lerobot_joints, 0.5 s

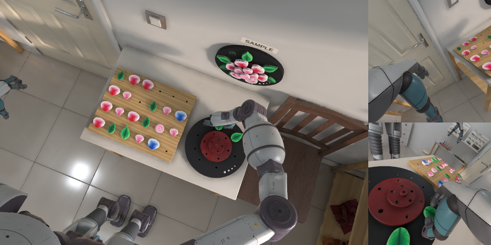R joints 76 51 -95 74 122 -63 -96, 640 -314 29, 0 -2 -100, -23 97 -2, 20, tips 25 30 134, 25 85 136, 9 56 78. L joints 48 114 -72 133 47 -26 53, 379 521 235, 1 0 -100, -100 0 -1, 119, tips 22 14 152, 30 -130 154, 6 -130 154. Torso joints 562. Base. Camera 288 -267 1412, 21 8 -97, 36 -93 0
{"right_j1.pos": 76.3, "right_j2.pos": 50.7, "right_j3.pos": -95.4, "right_j4.pos": 74.1, "right_j5.pos": 122.3, "right_j6.pos": -62.8, "right_j7.pos": -96.1, "right_grip.pos": 17, "right_thumb_x.pos": 24.5, "right_thumb_y.pos": 29.5, "right_thumb_z.pos": 133.8, "right_index_x.pos": 25.2, "right_index_y.pos": 85.3, "right_index_z.pos": 135.6, "right_middle_x.pos": 8.5, "right_middle_y.pos": 55.6, "right_middle_z.pos": 78.2, "left_j1.pos": 48.5, "left_j2.pos": 113.6, "left_j3.pos": -72.0, "left_j4.pos": 133.3, "left_j5.pos": 47.5, "left_j6.pos": -26.2, "left_j7.pos": 53.0, "left_grip.pos": 100, "left_thumb_x.pos": 21.5, "left_thumb_y.pos": 13.6, "left_thumb_z.pos": 151.9, "left_index_x.pos": 29.9, "left_index_y.pos": -129.6, "left_index_z.pos": 153.6, "left_middle_x.pos": 5.8, "left_middle_y.pos": -130.1, "left_middle_z.pos": 154.5, "t1.pos": 561.6, "forward.pos": 0.0, "left.pos": 0.0, "turn_left.pos": 0.0}

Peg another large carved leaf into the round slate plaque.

{"right_j1.pos": 75.9, "right_j2.pos": 50.4, "right_j3.pos": -95.2, "right_j4.pos": 73.6, "right_j5.pos": 122.3, "right_j6.pos": -62.6, "right_j7.pos": -96.5, "right_grip.pos": 20, "right_thumb_x.pos": 24.5, "right_thumb_y.pos": 27.2, "right_thumb_z.pos": 133.7, "right_index_x.pos": 25.2, "right_index_y.pos": 86.3, "right_index_z.pos": 135.6, "right_middle_x.pos": 8.5, "right_middle_y.pos": 55.6, "right_middle_z.pos": 78.1, "left_j1.pos": 48.5, "left_j2.pos": 113.6, "left_j3.pos": -72.1, "left_j4.pos": 133.3, "left_j5.pos": 47.4, "left_j6.pos": -26.2, "left_j7.pos": 53.0, "left_grip.pos": 100, "left_thumb_x.pos": 21.5, "left_thumb_y.pos": 13.6, "left_thumb_z.pos": 151.9, "left_index_x.pos": 29.9, "left_index_y.pos": -129.6, "left_index_z.pos": 153.6, "left_middle_x.pos": 5.8, "left_middle_y.pos": -130.1, "left_middle_z.pos": 154.5, "t1.pos": 561.7, "forward.pos": 0.0, "left.pos": 0.0, "turn_left.pos": 0.0}
